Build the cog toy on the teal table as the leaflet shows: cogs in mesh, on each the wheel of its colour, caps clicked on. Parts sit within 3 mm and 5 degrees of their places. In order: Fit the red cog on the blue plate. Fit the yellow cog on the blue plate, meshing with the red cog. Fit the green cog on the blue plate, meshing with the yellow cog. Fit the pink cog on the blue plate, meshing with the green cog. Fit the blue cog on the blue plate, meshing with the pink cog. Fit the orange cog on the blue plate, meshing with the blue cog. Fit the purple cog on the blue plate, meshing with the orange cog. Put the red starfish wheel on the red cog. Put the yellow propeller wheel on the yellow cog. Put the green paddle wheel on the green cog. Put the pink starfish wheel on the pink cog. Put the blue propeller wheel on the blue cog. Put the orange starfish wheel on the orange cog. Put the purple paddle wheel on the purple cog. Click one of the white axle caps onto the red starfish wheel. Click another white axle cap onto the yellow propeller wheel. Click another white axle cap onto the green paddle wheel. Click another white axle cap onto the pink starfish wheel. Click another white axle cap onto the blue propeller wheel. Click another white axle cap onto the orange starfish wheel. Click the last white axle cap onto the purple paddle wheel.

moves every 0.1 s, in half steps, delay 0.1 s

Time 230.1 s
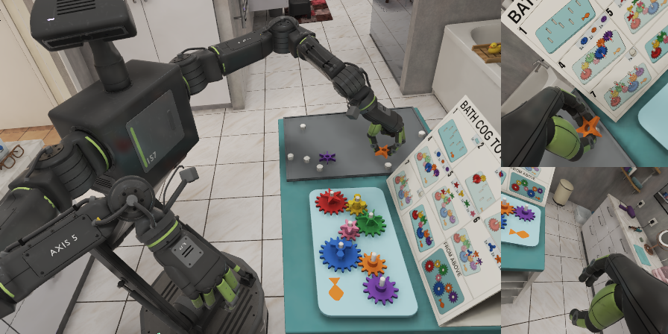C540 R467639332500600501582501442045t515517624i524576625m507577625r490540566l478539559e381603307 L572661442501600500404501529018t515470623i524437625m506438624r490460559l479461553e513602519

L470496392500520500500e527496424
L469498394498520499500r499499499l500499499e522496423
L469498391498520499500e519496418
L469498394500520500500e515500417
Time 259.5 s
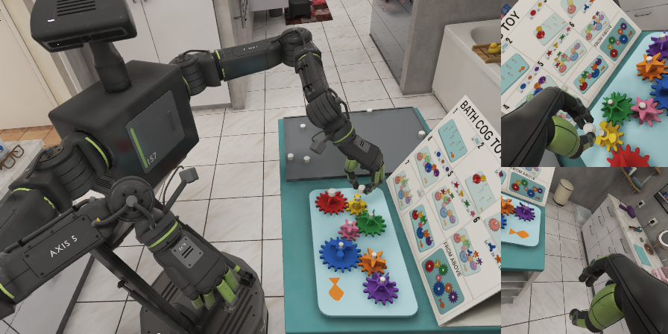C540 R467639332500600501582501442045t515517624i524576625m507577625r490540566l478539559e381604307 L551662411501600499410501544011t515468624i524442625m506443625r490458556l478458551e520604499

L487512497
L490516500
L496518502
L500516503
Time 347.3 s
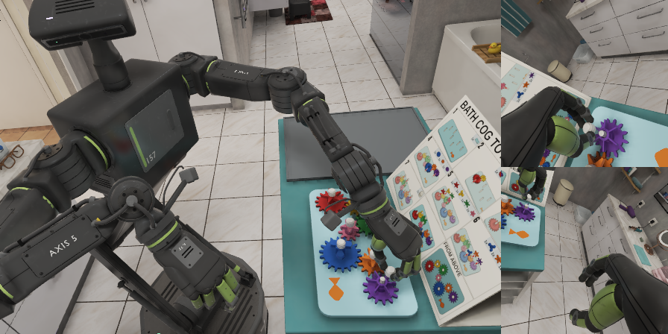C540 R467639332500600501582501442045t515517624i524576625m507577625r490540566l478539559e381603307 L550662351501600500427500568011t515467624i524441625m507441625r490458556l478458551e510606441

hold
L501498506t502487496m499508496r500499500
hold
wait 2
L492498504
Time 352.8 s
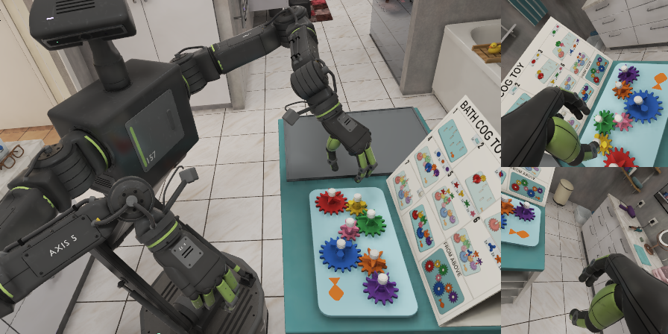C540 R467639332500600501582501442045t515517624i524576625m507577625r490540566l478539559e381603307 L538639403501600500422501563045t515483624i524423625m506423625r490460566l478461560e518589495

L497500513
hold
hold
hold
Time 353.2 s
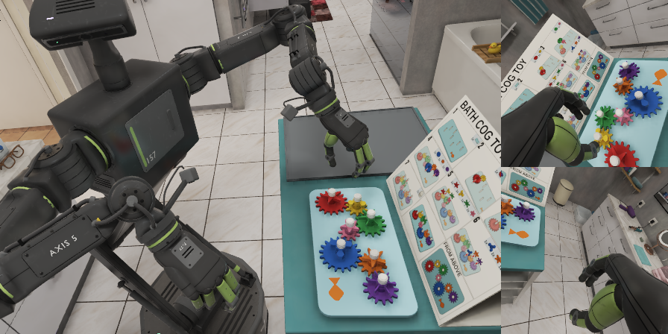C540 R467639332500600501582501442045t515517624i524576625m507577625r490540566l478539559e381603307 L538639406500600500422500563045t515483624i524423625m506423625r490460566l478461560e518589498

hold
hold
hold
hold
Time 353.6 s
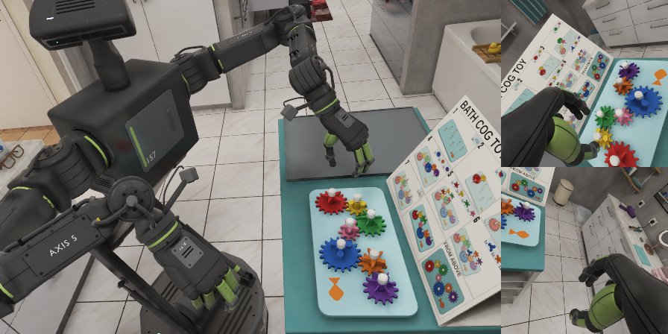C540 R467639332500600501582501442045t515517624i524576625m507577625r490540566l478539559e381603307 L538639406500600500422500563045t515483624i524423625m506423625r490460566l478461560e518589498

hold
hold
hold
hold
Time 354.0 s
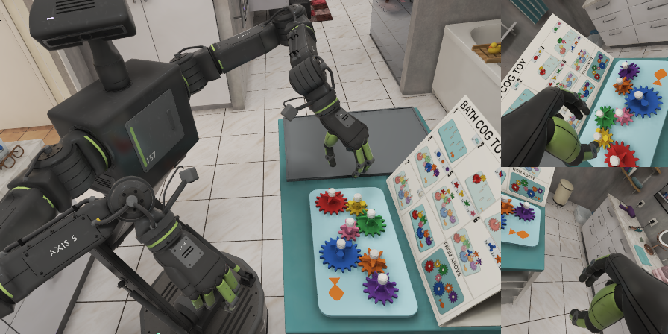C540 R467639332500600501582501442045t515517624i524576625m507577625r490540566l478539559e381603307 L538639406500600500422500563045t515483624i524423625m506423625r490460566l478461560e518589498

done
